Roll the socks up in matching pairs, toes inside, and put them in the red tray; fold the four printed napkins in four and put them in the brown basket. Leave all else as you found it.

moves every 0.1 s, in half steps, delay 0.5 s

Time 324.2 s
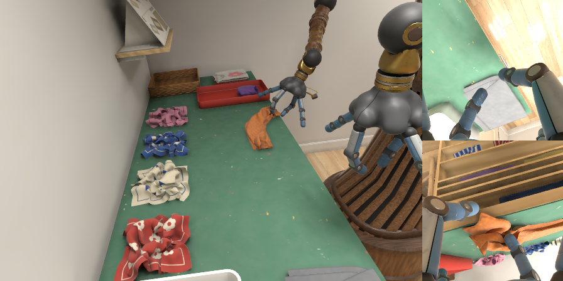C531 R564656559445583486435448444069t500456679i646500657m500545679r354500658e642553653 L577600376500600500595500531035t500527679i646500657m500473679r354500658e681526365

R498486502501500490500
R498488500502500492500
R498492500502500496500
hold
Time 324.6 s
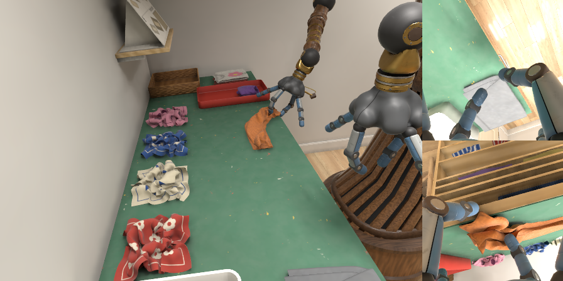C531 R562655558448584486434450444069t500456679i646500657m500545679r354500658e639552654 L577600376500600500595500531035t500527679i646500657m500473679r354500658e681526365

hold
hold
hold
R498498502500502494500t500505500m500495500
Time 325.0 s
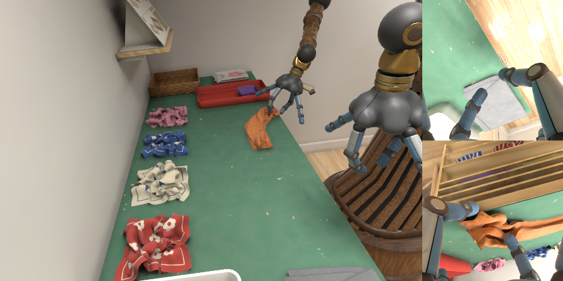C531 R562652558453587487431455444069t500456679i646500657m500545679r354500658e634550654 L577600376500600500595500531035t500527679i646500657m500473679r354500658e681526365

R494498500501502488500
R492496500501502486500t500505500m500495500
R494496500501500486500t500501500m500498500
R494498502501500486500t500505498i498500502m500493497r502500502
R492500500499502486500t500502500i501500500m500498500r499500500
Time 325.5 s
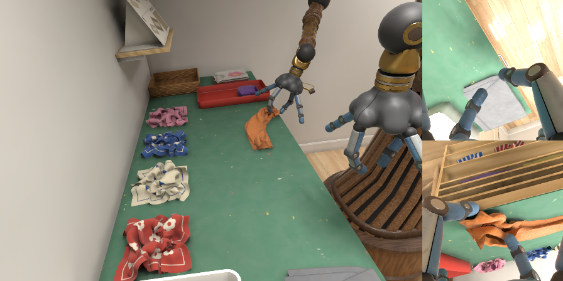C531 R562652557455588487430456444068t500457679i646500657m500544679r354500658e633549654 L577600376500600500595500531035t500527679i646500657m500473679r354500658e681526365

R492500500499502484500t500504499i499500501m500494498r501500501
R490500503501500484500t500508497i495500504m500488496r504500503
R490502501501500486500t500514494i492500507m500480491r508500507
R492502500499500490500t500497502i505500496m500505503r495500496
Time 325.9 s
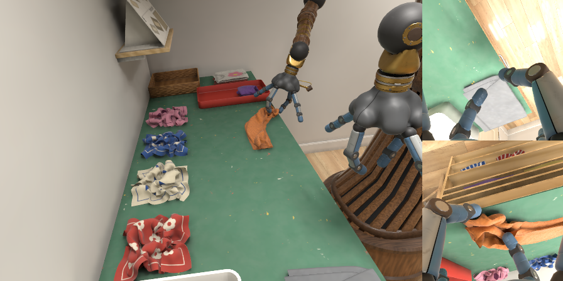C531 R560652557465593489425465444057t500462678i646500658m500538678r355500658e626547653 L577600376500600500595500531035t500527679i646500657m500473679r354500658e681526365

R492500500500498492500i505500496m500511505
R494500500502498492500i505500496r495500496
R492500500501500490500i504500497r497500497
R494502500500498492500
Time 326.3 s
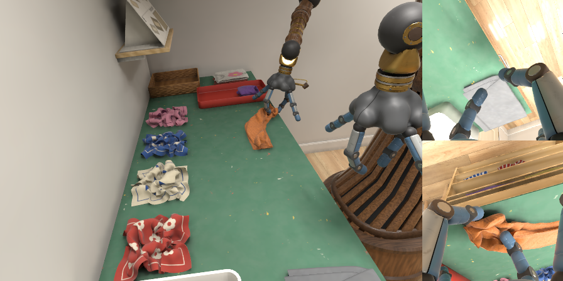C531 R558653557476596489421474444034t500471675i638500664m500525674r361500664e620545650 L577600376500600500595500531035t500527679i646500657m500473679r354500658e681526365

R496502500500498496500t500499500
Rt500499500
hold
hold
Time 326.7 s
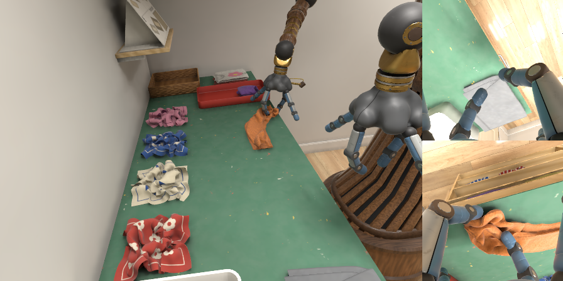C531 R556653557482598489420480444052t500464679i644500660m500535678r356500659e615543649 L577600376500600500595500531035t500527679i646500657m500473679r354500658e681526365

hold
R500500500498500502500t500504500m500496500
R498500500
R498500498498500502500t500505500m500496500
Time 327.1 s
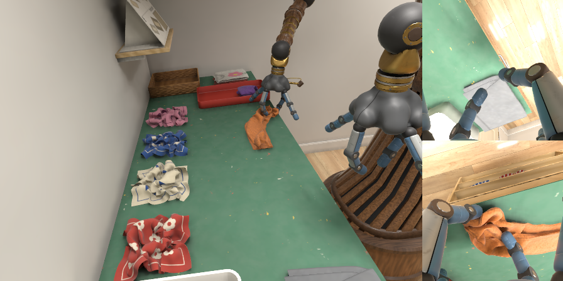C531 R556653557485598489420481443053t500463679i645500659m500536679r354500657e614543648 L577600376500600500595500531035t500527679i646500657m500473679r354500658e681526365

R498500498498500504500t500504500m500496500
R498500498496500504500t500504500m500496500
R498500498t500504500m500496500
R498500500498500502500t500504500m500496500
R498500500498500502500t500504500m500496500
R498500498498500502500t500504500m500496500
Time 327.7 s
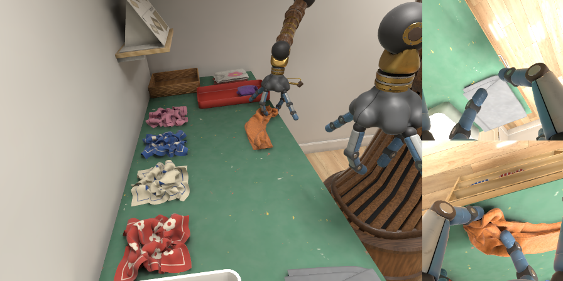C531 R555653556483598489420480443044t500468679i645500659m500532679r354500657e614543648 L577600376500600500595500531035t500527679i646500657m500473679r354500658e681526365

R498500498498500504500t500504500m500496500
R498500498t500504500m500496500
R498500500498500502500t500504500m500495500
R496500500498500502500t500504500m500495500
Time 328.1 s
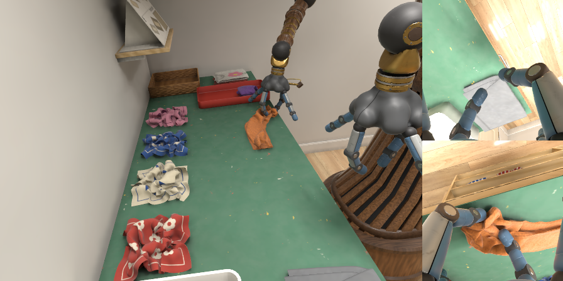C531 R554654556482597487420477444034t500473679i645500659m500527679r354500657e615544648 L577600376500600500595500531035t500527679i646500657m500473679r354500658e681526365

R498500500498500502500t500504500m500495500
R498498498498500504500t500504500m500495500
R498498498498500504500t500505500m500495500
R498500500498500502500t500505500m500495500
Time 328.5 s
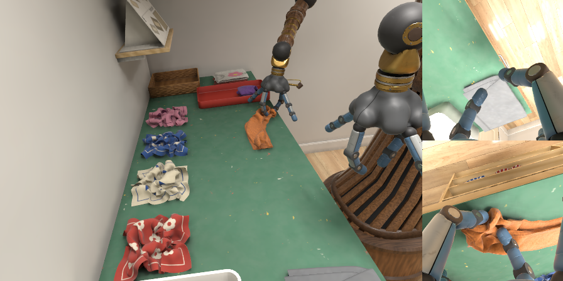C531 R553654555480597486421475444025t500478679i645500659m500522679r354500657e616544648 L577600376500600500595500531035t500527679i646500657m500473679r354500658e681526365

R498500500496500502500t500505500m500495500
R498500500t500505500m500494500
R498500500498500502500t500505500m500493499
Rt500506500m500492500
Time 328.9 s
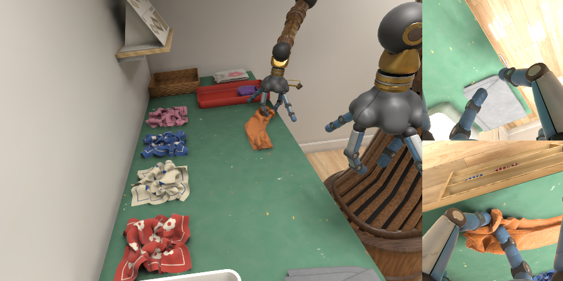C531 R552654554478596485421473444014t500483679i645500659m500516679r354500657e616545648 L577600376500600500595500531035t500527679i646500657m500473679r354500658e681526365

Rt500507499m500491500
Rt500505498
Rt500511494i499500500m500483492r503500503
Rt500517490i495500504m500473485r507500506
